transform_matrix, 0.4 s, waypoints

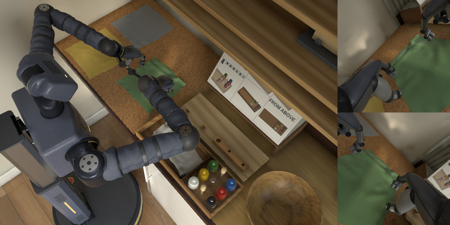R 510 43 52, 3 1 -100, 96 29 3, 44, tips 15 17 125, 24 76 125, 6 77 126, -10 40 66, -21 39 60. L 481 236 52, 3 0 -100, -100 5 -3, 43, tips 15 -17 124, 24 -76 125, 6 -76 126, -10 -40 66, -21 -39 60. Base. Camera 67 -691 1332, 27 42 -87, 84 -55 0
right matrix: -0.290 0.957 0.030 0.510 0.957 0.290 0.008 0.043 -0.001 0.031 -1.000 0.052; gripper: 0.044; thumb: 0.015 0.017 0.125; index: 0.024 0.076 0.125; middle: 0.006 0.077 0.126; ring: -0.010 0.040 0.066; little: -0.021 0.039 0.060
left matrix: -0.049 -0.998 0.030 0.481 -0.999 0.049 -0.003 0.236 0.001 -0.030 -1.000 0.052; gripper: 0.043; thumb: 0.015 -0.017 0.124; index: 0.024 -0.076 0.125; middle: 0.006 -0.076 0.126; ring: -0.010 -0.040 0.066; little: -0.021 -0.039 0.060
base: 0.000 0.000 0.000

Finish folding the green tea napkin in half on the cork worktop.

right matrix: -0.289 0.957 0.024 0.521 0.957 0.289 0.002 0.046 -0.005 0.023 -1.000 0.053; index: 0.024 0.075 0.125; middle: 0.006 0.077 0.125
left matrix: -0.049 -0.999 0.024 0.492 -0.999 0.049 0.001 0.238 -0.002 -0.024 -1.000 0.054; gripper: 0.044; thumb: 0.015 -0.018 0.124; index: 0.024 -0.075 0.125; little: -0.021 -0.039 0.059
